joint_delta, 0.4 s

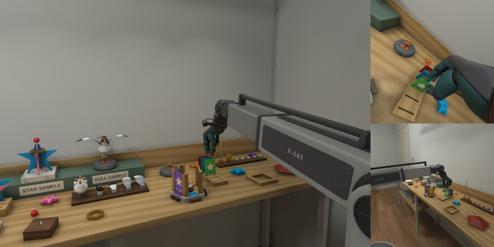R joints 22 96 195 5 -60 -9, 782 -265 927, 0 0 -100, 97 -24 0, 16, tips 15 32 121, 24 63 123, 7 63 123, -8 31 78, -18 33 70. Torso joints 554. Base. Camera -6 426 1216, 81 -57 -15, -58 -81 -2

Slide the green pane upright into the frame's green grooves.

R509493505522503463499t500500500i500500500m500500500r500500500l500500499 B500500500
